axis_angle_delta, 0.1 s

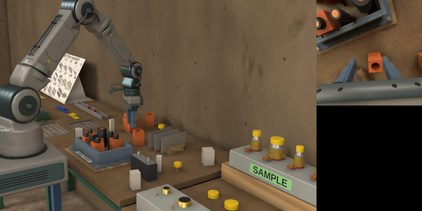R 555 138 100, -1 0 -100, 27 96 0, 58. Base. Camera -293 -1347 629, 53 81 -26, 84 -55 1

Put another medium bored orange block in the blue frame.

position: 2.4 0.8 -1.0; rotation: 0.07 -0.32 -0.94 2.1
base: 0.0 0.0 0.0
